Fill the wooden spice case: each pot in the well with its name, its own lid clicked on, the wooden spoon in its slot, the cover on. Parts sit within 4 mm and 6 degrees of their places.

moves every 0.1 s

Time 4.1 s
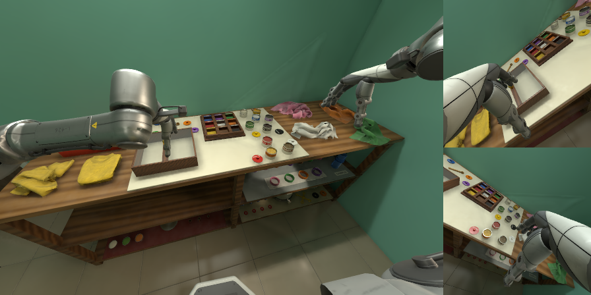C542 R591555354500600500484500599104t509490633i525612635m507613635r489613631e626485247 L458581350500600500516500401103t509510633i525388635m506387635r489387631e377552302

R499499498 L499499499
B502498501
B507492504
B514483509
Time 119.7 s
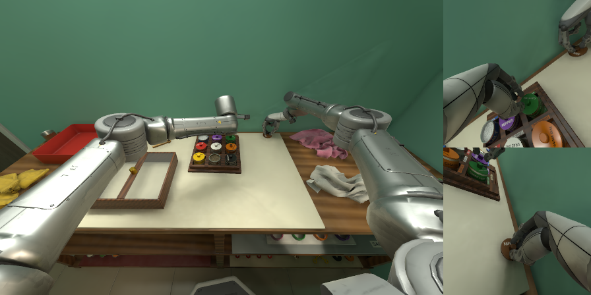C542 R571632433495600503418494557011t516537634i526564636m507563635r489544571e596559335 L509613410501600507495507400013t516464633i527436635m506434635r489453560e437559325

Rt501511497i499495498m500495498r500500497 L450488507500494500500t498511501i499488500m500490500r500501505e467492497
R498502497t501516494i499493497m500493497e493503503 L442498508500494500500i499491500r500501506e465500496
R497499496501499500500t501514495i499493497r500500497e495500502 L441503508499494500500r500501506e466503495
R493491494501498500500t501514495i498490497m500496498r500500497 L442506508499493500500e470505493
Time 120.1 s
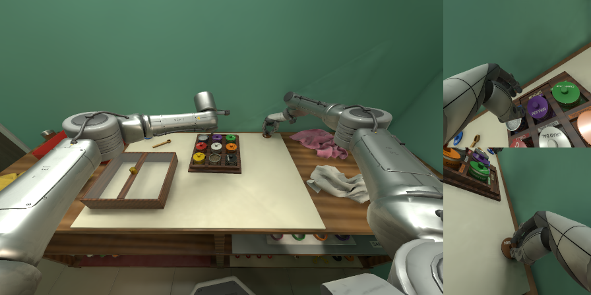C542 R571633432495600503417494556004t517541633i526565635m507557633r489544568e596559335 L486613414500600506503506400032t515474634i526425635m506425635r489455568e422557323

R487483488500496500500t500512496m499497499r500500497 L442506507500493500500t500501500r500502504e472505494
R474478478500492500500t500512496r500500497 L442505507500493500500e473504492
R463479470500488500500t500513496i498488496m500499500r500501497 L441506507500492500500e475504491
R457480467500485501500t500513496r500501497 L442505507500492501500
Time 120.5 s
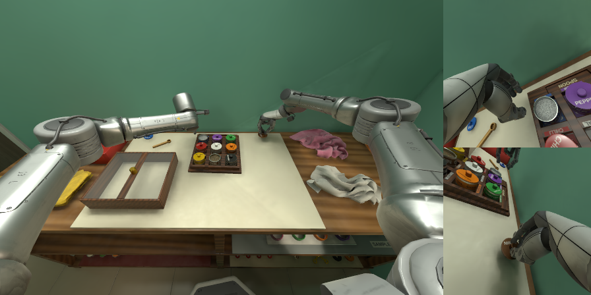C542 R559625423495600503411494545003t517541633i526565636m506555632r489544564e604551332 L462615417500600506514506401033t515474634i526425635m506425635r489457571e409558320

R456482466500484501500t500513496m500498500r500501497 L441506508500492501500
R456483466500484500500t500513496r500501498e500489500 L442507508500492500500
R455482466500483500500t500511496i498489497r500501498e496490502 L442506508500492500500
R455482466499482500500t500509497i498491497m500501500r500501499e492493503 L442505507501492500500
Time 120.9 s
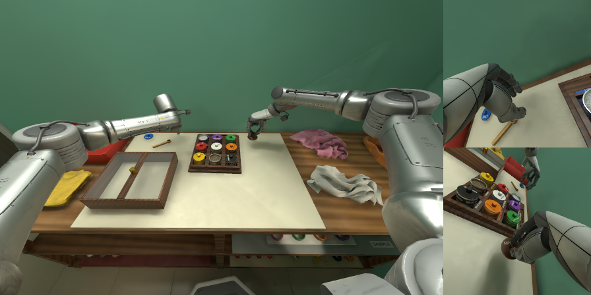C542 R541618409495600502403494522002t517541634i526565636m506553632r489546561e607545330 L437618421499600505526505403033t515474634i526425635m506425635r489457571e400559316

R455482466499482501500t499506498i499492498m500503501r500501499e489492505 L442505507501492500500
R455482466499482501500t499503499i499493498m500504502 L443506508500493501500
R455482466499482500500t499503499i499494498 L442506508500493501500
R456483466499482500500t499503499r500500501 L443506507501493500500e498505500
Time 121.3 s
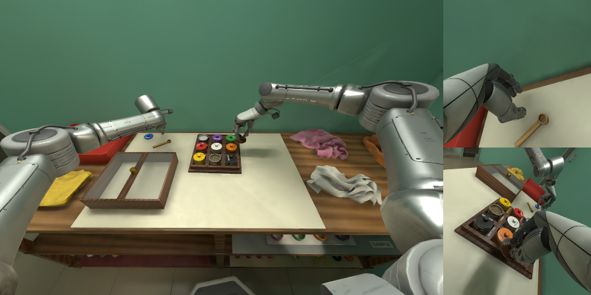C542 R526612397494600500400494500005t517539634i526565636m506557634r489546560e603541331 L417621425498600505534505406033t515474634i526425635m506425635r489457571e396561313

R455482466500482500500t499504499 L444506507501494500500e501505500
R455483466500482500500t499505498i499494498r500499502 L448506506501495501500e506507504
R455487466500483500500t500507498r500500501 L457508505500495501500
R456495466499485501500t500508498m500499500e473501512 L470508503
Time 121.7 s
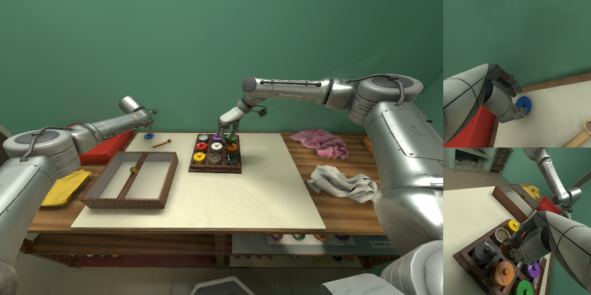C542 R505605381495600499404495472006t517539634i526564636m506557634r489546562e596538335 L393624428498600505542505410033t515474634i526425635m506425635r489457571e396562313

R461504470499487501500t500510497i498492498m500498499r500501499e472503512 L483507501501498500500m501499500
R471515477500489500500t500511497e477513510 L493504499
R482522485500491500500t500509498i498492498e482519508
R492522492500494501500t499506499i499493498m500500501e487517506 L501499498500500501500
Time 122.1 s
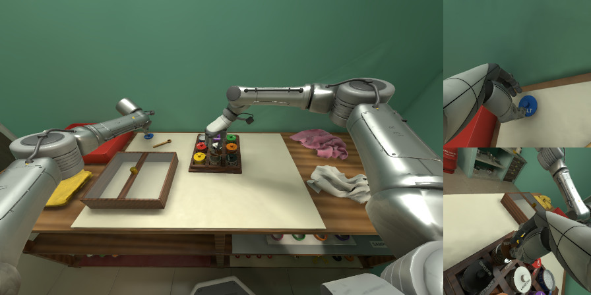C542 R494612373495600498409494458004t517540634i526565636m506556633r489547561e588542339 L390626429498600506543506410033t515474634i526425635m507424635r489457571e397564314

R498515497500497501500t499503499i499494498m501501501e492514504
R500508498t499502499i499495498m501502501r500499501e495508502
Rt499502499r500499502e496505502 L501498498
Rt499502499i499496499m500502501r500498503
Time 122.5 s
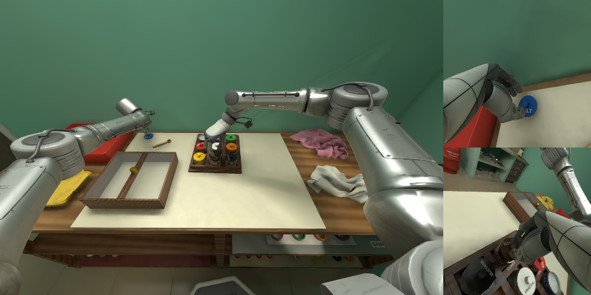C542 R493616373494600498410494457007t516538635i526563636m507557634r489546562e586544339 L390626429497600505543506410033t515474634i526425635m507424635r489457571e398565314

Rt500503499i499497499r500499504
R500500500t500502499m500502500r500499504
R498503501499500500500i499498499m500501500
R497507501t500503499i499497499r500499502
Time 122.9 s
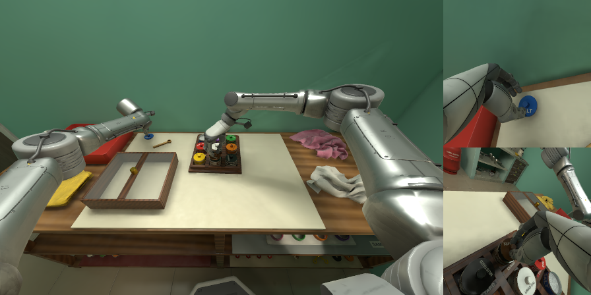C542 R493617373494600497410494457008t516537634i526563636m507559635r489544567e586545339 L390627429497600505543506410033t515474634i526425635m507424635r489457571e398564314

R498508500t500507499i499496499m500499500
R500508499t501512497i499494498m500496498r500500499
R501507499t501516495i498491497m499494497r500501497
R500507499t500511497i499492498m500497499
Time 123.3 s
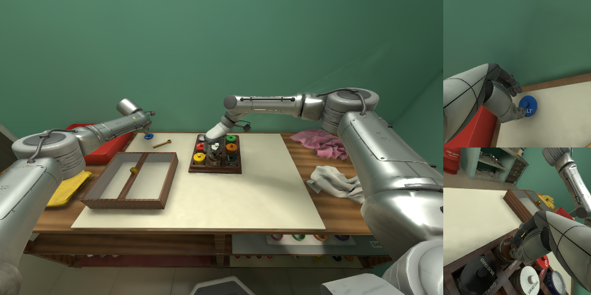C542 R492620374494600497410493457004t517539634i526563636m506555633r489545565e585548340 L390627429497600505543506410033t515474634i526425635m507424635r489457571e398564314

R500509499t500508498i499494499m500501501r500501497
R499512499t500506498i499495499m500504502r500501497
R499515499t500505499i499497499m500503501
R499517499t500503499r500500501
